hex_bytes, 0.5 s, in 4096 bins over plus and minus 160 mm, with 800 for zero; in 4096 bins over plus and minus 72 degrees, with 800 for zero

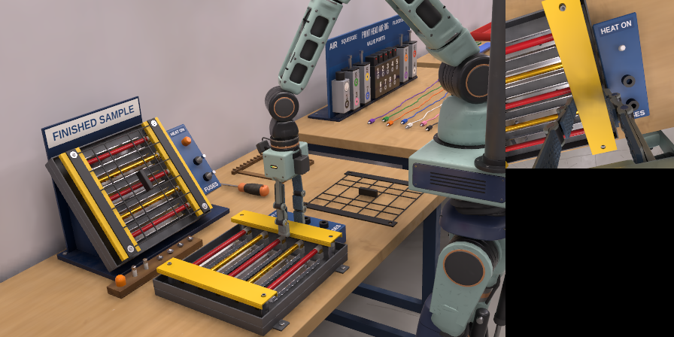R 37 629 1287, 1 100 -1, 60 0 80, 51. Base. Camera 714, -3 36 93, 100 8 0

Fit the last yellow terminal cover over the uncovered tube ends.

803802874800800800AB7800800800
